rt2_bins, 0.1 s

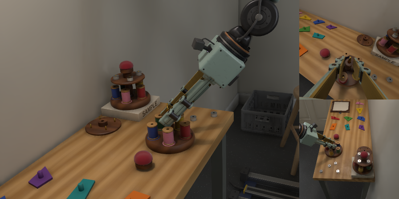R 764 -570 82, 27 -63 -73, -92 -39 0, 32. Camera 1490 -179 487, -78 -48 -39, -49 87 -9

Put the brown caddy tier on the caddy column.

0 128 128 132 128 128 128 197
